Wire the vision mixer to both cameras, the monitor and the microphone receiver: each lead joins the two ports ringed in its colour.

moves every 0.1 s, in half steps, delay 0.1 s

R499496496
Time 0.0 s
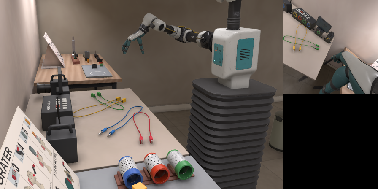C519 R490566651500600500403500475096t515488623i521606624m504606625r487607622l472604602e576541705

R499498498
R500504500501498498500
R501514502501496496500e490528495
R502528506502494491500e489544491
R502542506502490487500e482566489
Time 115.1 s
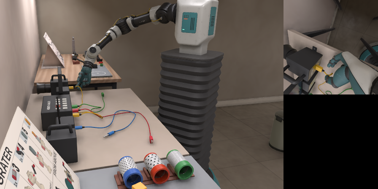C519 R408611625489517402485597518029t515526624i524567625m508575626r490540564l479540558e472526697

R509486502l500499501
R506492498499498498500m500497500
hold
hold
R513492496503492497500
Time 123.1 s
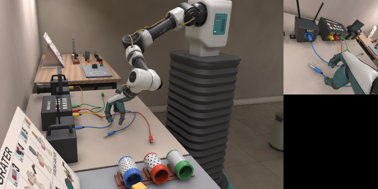C519 R474614496499600496419502558036t515521624i524573625m507573626r490540566l478539560e491542562

hold
hold
R500496500
hold
R502496499
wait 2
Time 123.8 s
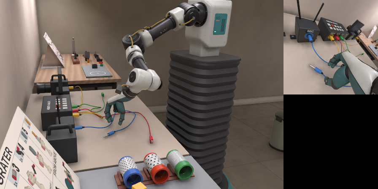C519 R474614496499600496419502558036t515521624i524573625m507573626r490540566l478539560e492543562

hold
R497506497500502500500t500505500i500495500m500494500
R493520492498504501500
R492536486i500495500m500494500
R490542482500504500500t500503500i500496500
R492536486t500501500i500498500
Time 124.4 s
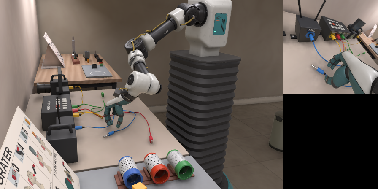C519 R473618494499600495420502560027t515526624i524568625m507567626r490540566l478539560e497550561

R495522491t501511498i499494499m499494498r500500498l501501498
R499508496t500502499i500498499m500498499r499500500l501500500
Rt500509498i500494499m500495498r500500498l500500498
Rt499496502i501502501m500503501r500500501l500500501
Rt499496502
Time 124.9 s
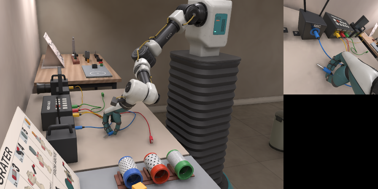C519 R471624492499600496420502561015t516532623i523562625m506562624r490540565l479539559e504557557

hold
Rt500505500i500495500m500496500
R501496502
R501498504t500506500i500494500m500495500
R501500504t500505500i500494500m500496500
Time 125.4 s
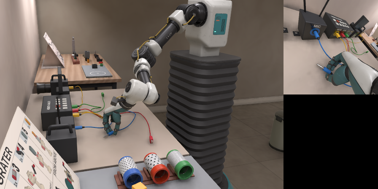C519 R471624492499600496420502561013t515533625i524560626m506561625r490540566l479539560e504557558

Rt500500499i500499499m500496500
R502502501t500500499m500495500
R502504501t500504499i499496499m500500499
Rt501511498i499494499m500499499r500500499l500500499
Rt501516496i499492499m500498499r500500497l500500497
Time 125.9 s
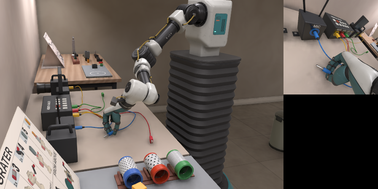C519 R471624492499600496420502561010t515532625i524558625m506557625r490540566l479539560e505557557

R504504501500500500500t502517495i498492497m500495498l501500497
Rt502515495i498492497r500500497
Rr500500497l501501498
Ri498491497l501500498
R504498501r500500497l500500498
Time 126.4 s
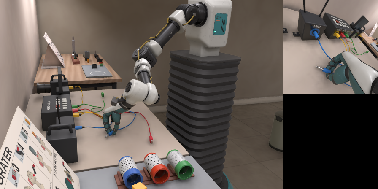C519 R471624492498600495420501561007t514535625i524557626m506558625r490540561l479540556e505557557

R506488500499500498500t503514496l500500498
R516474497496500495500m499494498r500501497l500500498
R529456491493502492500
R549448483492504486500r500501498l500501498
R568450475487506479500
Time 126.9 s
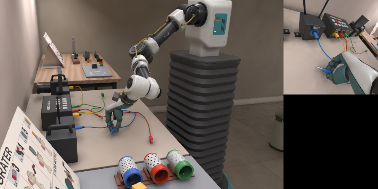C519 R475619490502600492421506561007t514535625i524557626m506558625r490541558l479540553e501553558

R583456469484508474500
R593460464480508468500r499501499l500501499
R601462461480508466500
R602464459480508466500
R590470465483508470500i498491497r500502499
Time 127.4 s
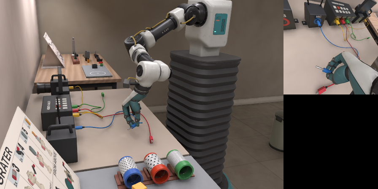C519 R497609481524594477430533563007t514535625i524557626m506558625r490542556l478541551e495543557

R569476473487506477500
R542484485492504486500
R519492494496502493500
hold
hold
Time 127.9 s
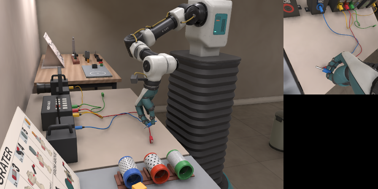C519 R509605476536588468438548562007t514535625i524557626m506558625r490543556l478542551e494541555

R501496502
Rt504514495
B501499494
B502499483
B503498470
B504497457
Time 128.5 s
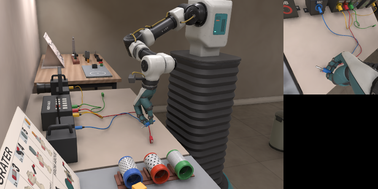C519 R506605478535588468439548564007t514535625i524557626m506557625r490543556l478542551e493541557

B505495447
B506495439
B507494431
Rt504514496i498490496m500496498 B508494425
B508493422
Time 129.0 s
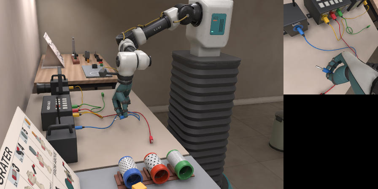C519 R480605495528588461453548574007t514535625i524557626m506557625r490543556l478542551e482541575

B508493421
B507493423
B507494425
B507494431
B506495437
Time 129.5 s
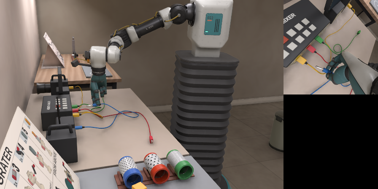C519 R448605528516588455476548585007t514535625i524557626m506557625r490543556l478542551e474541605

B505496446
B504497457
B504497469
B502498481
hold
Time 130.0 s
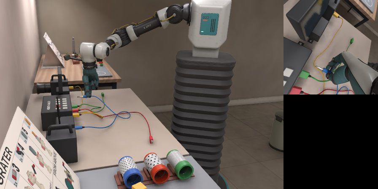C519 R434605554508588452492548587007t514535625i524557626m506557625r490543556l478542551e473540624

hold
hold
hold
hold
R502504499501496502500
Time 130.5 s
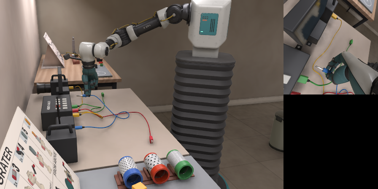C519 R434605556507588453493548588007t514535625i524557626m506557625r490543556l478542551e473541626

R499514498499494504500
R496526495499490504500
R489532493497490505500
R485530492499492504500
R481522493
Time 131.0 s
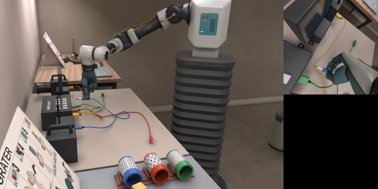C519 R432610555508588452487548587007t514535625i524557626m506557625r490543556l478542551e476547624

R484512494501498502500
R488504495
R495500497
hold
hold
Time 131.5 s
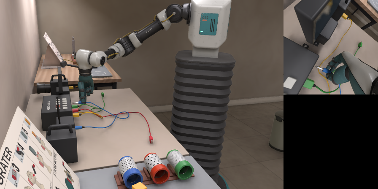C519 R428614554508588453485548586007t514535625i524557626m506557625r490543556l478542551e479553619

hold
R498496501
R495496497
R493496496499502502500
R493496496
R491496498
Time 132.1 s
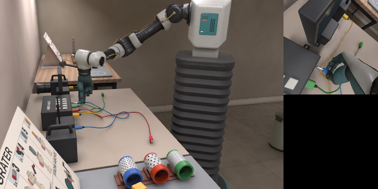C519 R427614553507588452485548586007t514535625i524557626m506557625r490543556l478542551e479553618

R491496498
R491496498
R493496496
R493496496
R495496497
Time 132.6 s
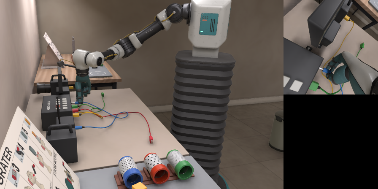C519 R424614553506588452485548586007t515535625i524557626m506557625r490543556l478542551e480554615

R496496499
hold
hold
hold
R495496497t505522492i497486494m500493497r500499501
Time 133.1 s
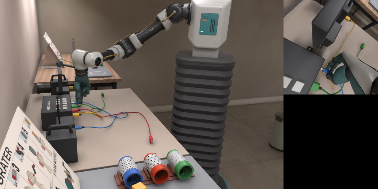C519 R424614552506588452485548586007t514535625i524557626m506557625r490543556l478542551e480554614

R491494497t506530487i496482492m500489495
R486494494t506531486
R483494493i498481491m499488494r500501500
R483496493
R481492493t507530487
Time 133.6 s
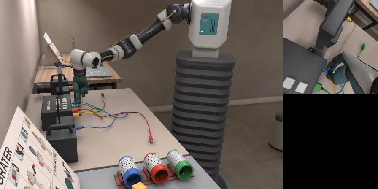C519 R422614552507588452485548586006t513536624i525556625m505557625r490543556l478542551e480554611

R474492491t505532485i493486494m500488493
R469492488
R469492486
R474494489
R486494494t507531486i498483493r500500499
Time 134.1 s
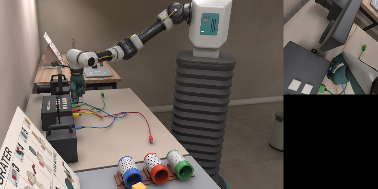C519 R419614551508588452486548586006t510536624i522557626m504558625r490543556l478542551e481554605

hold
hold
hold
R491496497t507530487i495485494m501487494
R498496499t507527489i495486495m501488495
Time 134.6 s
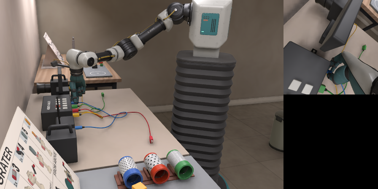C519 R419614551508588452486548586006t511536624i525556626m504558624r490543556l478541551e481554604

R502498501t507525490i496487495m501489495
R507500502t506524490m500490495
R507500502t505524491i498488495
R506500500t504523491m500491496
Ri498489495
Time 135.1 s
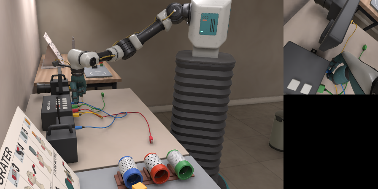C519 R419614551506587452485549586006t513535624i524556626m505557624r490543556l478541551e480554608

Rm500492497
Rt503522492i497489496
R502500501t501511496i498494498m500496498
Rt499500500i499500500m500500499
R500500500t500498500i500502500m500502500
Rt500497500i500504500m500504500
R500496500t501491499i501510499m500511500r500499502l500499501
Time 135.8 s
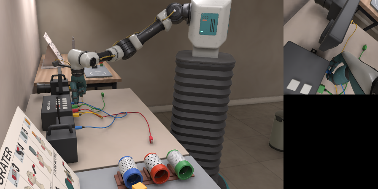C519 R419614551506587452485548586011t513533625i524558626m506559625r490543556l478541551e480554608

R502494499t502485499i500515499m500517500r500496503l501497503
R503490503t502489500i499512500m501511501r500499505l501498505
R508484506t501495500r500499504
R512476513t501500500i499501500m500499500r500501505
R518464520m500499500l500501503
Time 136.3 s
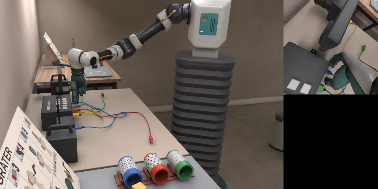C519 R419612552506587452485548586039t515520624i524573625m507574625r490541561l479539556e480554609

R526454525r500500503l500500504
R535446525l500500502
R537450520r500499502l500500501
R532460516
R523474508
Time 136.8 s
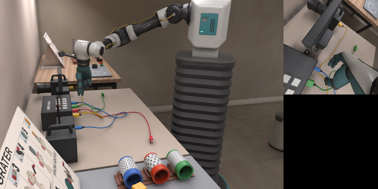C519 R426602557505588452485548586037t515520624i523572625m506573625r490540565l478539559e473540625

R511484503l501500501
hold
hold
hold
hold
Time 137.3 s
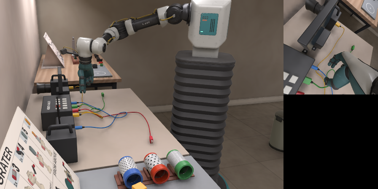C519 R428600557506587452485548586037t515520624i523572625m506573625r490540566l479539560e469531628

R504496501
R505498503
hold
hold
hold
R506496505501490498500
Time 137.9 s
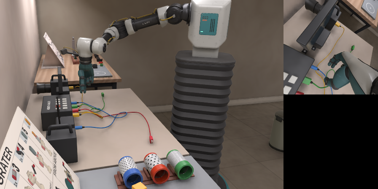C519 R428600558506587452485549586037t515520624i523572625m506573625r490540566l479539560e469530628

R509496510502478493500
R513498517505462490500
R517498522506450486500
R520500525506442484500
R518498526506440484500
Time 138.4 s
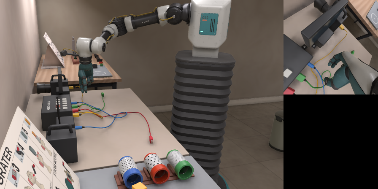C519 R431601561522588458469548582037t515520624i523572625m506573625r490540566l479539560e468524629

R520500525506440484500
R520500523505442482500
R520500525505442482500
R518500526503442482500
R518502526502440480500
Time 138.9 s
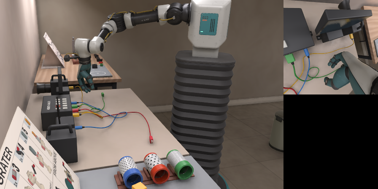C519 R436601567551583480439552560037t515520624i523572625m506573625r490540566l479539560e467520629

R520502523502440479500
R520502523502440479500
R518500524500440479500
R518502526499442477500
R518502524499440477500
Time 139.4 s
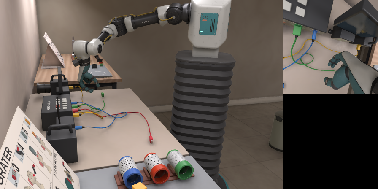C519 R440602575567573512427563526037t515520624i523572625m506573625r490540566l479539560e468526629

R518502524499440475500
R516500525497442476500
R516500525497444476500
R516500525497442476500
R515498523496442474500
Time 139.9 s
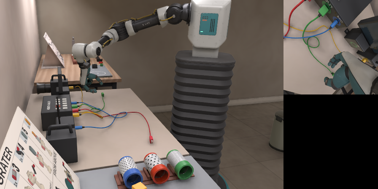C519 R443603582566559545437577490037t515520624i523572625m506573625r490540566l479539560e470533629

R513498523496442472500
R511498522494444473500
R513500523494444473500
R511498524492444473500
R511498522491446471500
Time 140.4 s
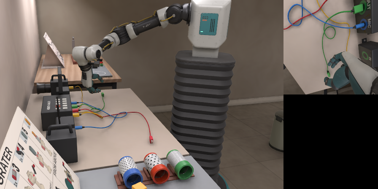C519 R445603588550548572469587463037t515520624i523572625m506573625r490540566l479539560e472538628

R511498522491446471500
R511500522491446469500
R509498522491446469500
R508498520491446469500
R508498520489446470500
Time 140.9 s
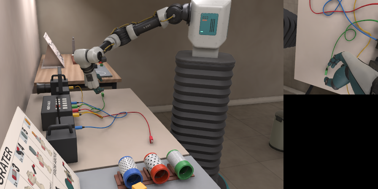C519 R446604594524545586511587451037t515520624i523572625m506573625r490540566l479539560e473539628

R510500518488448468500
R508498519488450468500
R508500519488450466500
R506500519486450467500
R507500517486450467500
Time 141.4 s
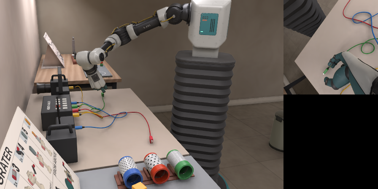C519 R446605599498551586554573458037t515520624i523572625m506573625r490540566l479539560e473539630

R505500517486450467500
R505500517486450467500
R507500517483452465500
R508500514483452463500
R507500515483454463500
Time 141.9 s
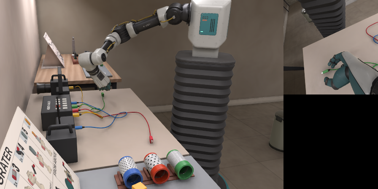C519 R447606603480564574586548481037t515520624i523572625m506573625r490540566l479539560e472535632

R507502515482454461500
R506504513483454463500
R506506513481456466500
R506512513484460469500
R503516511486466473500
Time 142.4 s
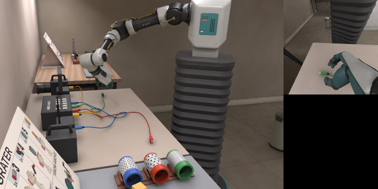C519 R448609605477581554597518513037t515520624i523572625m506573625r490540566l479539560e471530633

R506518507490476480500
R503512503494484487500
hold
hold
hold
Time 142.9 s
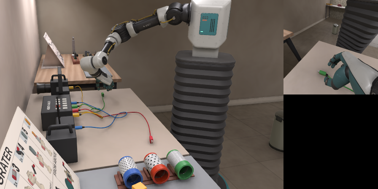C519 R448613607481588543595505531037t515520624i523572625m506573625r490540566l479539560e473535634

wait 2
R502508506t500504500i500496500m500495500
R500522513500498500500
R498536520t500504500i500496500m500495500
R496542522t500503500i500496500m500495500
R499534517t500503500i500496500m500495500
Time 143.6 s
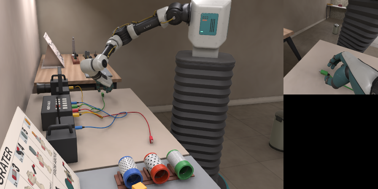C519 R447617609481588543595505532029t515524624i523569625m506568625r490540566l479539560e475540635

R502522512t500503500i500496500m500495500
Rt500503500i500496500m500495500
R502500501t500503500i500496500m500495500
Rt500504500i500496500m500495500
Rt500498500i500496500m500495500
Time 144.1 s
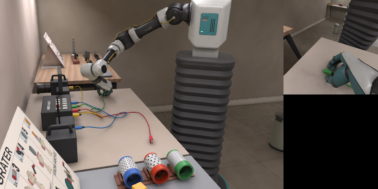C519 R447623612481588543595505532018t515528624i523562625m506560625r490540566l479539560e478545635

Ri500496500m500495500
Ri500496500m500495500
Ri500496500m500495500
Ri500496500
Ri500495500
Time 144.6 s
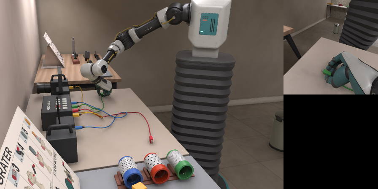C519 R447623612481588543595505532013t515526624i524556625m507552625r490540566l479539560e478545635

Ri500495500m499500500
Rt500508499i499499499m499497499r500500499l500500499
Rt501515497i499497498m499495497r500500497l500500497
Rt501519495i498495497m500492496
R501492498i499493497r500500497l501500497
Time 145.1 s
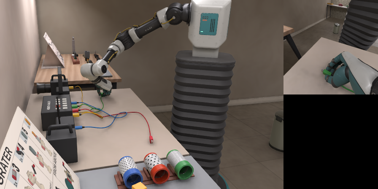C519 R447623612481588543595505532008t516529624i523553625m506550625r490540565l479539559e478545635

R501484496501502502500t500511497i499494497m499493497r500500497l501500498
R501470489499506504500i499494498r500500497l501500498
R502458479496510507500r500500497l500500498
R501452460493518511500i499495498r500500497l500500498
R500452444490528516500t500512497i499494498l500500498
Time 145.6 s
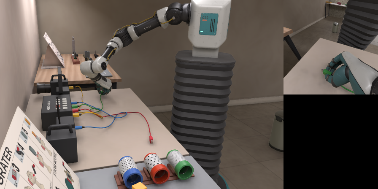C519 R447619610480588543596508529007t516529624i523553625m505550625r491540560l479540555e475539635

R500456429487536519500i499495498r499501498l500501498
R499458419486542523500
R500460408484546524500t500514496i498494497m500492496l500501499
R499462406483548526500t500513497i498495498r500501499l500501499
R498464404483548526500t500514496i498494498
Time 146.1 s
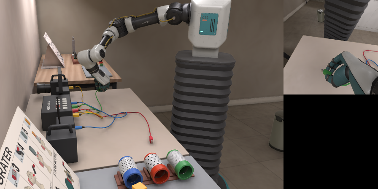C519 R446609592478589540597525497007t515529624i524552625m505550625r490541558l479541552e469526631

R497464407483548526500t500516495m500491495r500501499l500501499
R499466406483546526500t500517495i499493497m499491495r500501499
R500466408483546526500r500502499
R500470416484542524500
R500474437489532518500
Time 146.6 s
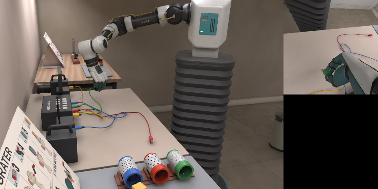C519 R445601569474589537580542456007t515529624i523552625m505550625r490542556l478542551e468526628

R500484465493518511500
R502492485t500511497i499496498m501493496
hold
hold
hold
